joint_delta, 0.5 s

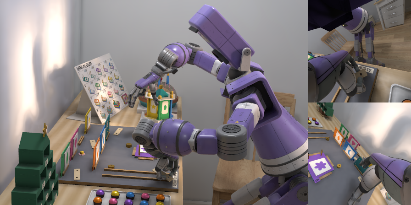R joints 138 54 -92 127 75 -69 53, 480 -103 172, 0 0 -100, 91 42 0, 96, tips 15 -12 123, 24 105 124, 6 106 125, -10 40 66. L joints 91 76 -64 104 117 -97 -105, 361 324 30, -1 1 -100, 67 75 0, 8, tips 17 -30 107, 18 -61 107, 7 -43 68, -10 -41 60. Torso joints 327. Base. Camera 365 1854 763, 4 -96 -28, -100 -5 6

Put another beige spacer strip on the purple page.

R498500499500498501501500i500500501m500500500r500500500 L569397493541518588845497t500498498i501503499m500499496r500499496 T501 B500500500
